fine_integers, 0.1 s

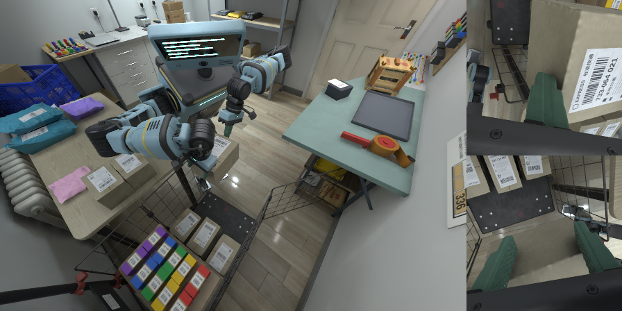R 479 -314 973, -25 -11 -96, -94 -21 27, 65. L 427 -122 982, 4 -40 -92, 13 -91 40, 0. Base. Camera 838 -453 1490, -47 43 -77, 68 73 -2
47937,-31375,97306,22601,-18005,-1902,6500,42749,-12212,98202,27205,1838,163,0,0,0,0

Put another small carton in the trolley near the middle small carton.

47902,-30933,97354,22584,-18047,-1906,6469,42828,-12667,98459,26992,1747,202,31,238,70,214
